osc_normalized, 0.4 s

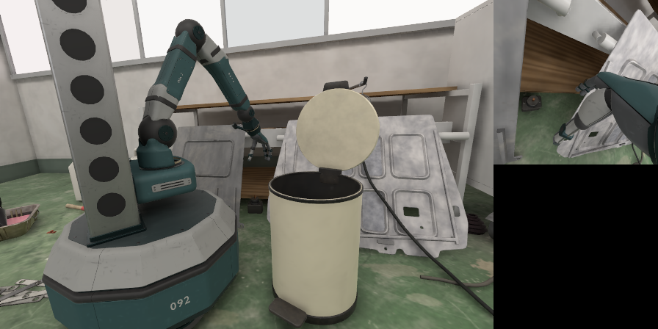R 532 138 320, -13 6 -99, 99 12 -12, 96, tips 15 -10 124, 21 104 125, 4 105 126. Camera -90 -776 555, 50 83 -23, 85 -53 -6

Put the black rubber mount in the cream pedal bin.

[0.225, 0.267, -0.270, 0.150, 0.108, -0.242, -1.00, 0.000, 0.000, 0.000, 0.000, 0.000, 0.000, 0.000, 0.000, 0.000]
